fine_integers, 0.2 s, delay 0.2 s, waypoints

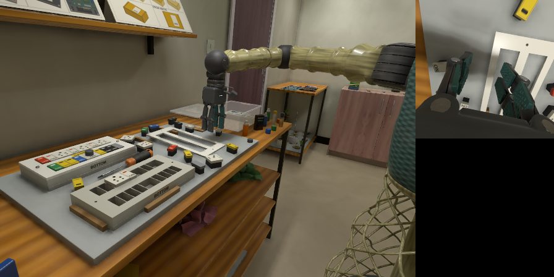R 574 -491 864, 0 0 -100, 81 58 0, 53. Base. Camera 841 389 1138, -26 -91 -34, -97 25 5
57404,-49097,86442,-14323,-27910,-18,5321,0,0,0

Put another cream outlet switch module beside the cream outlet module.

51766,-54611,86181,-10046,-29724,72,5321,17,0,7
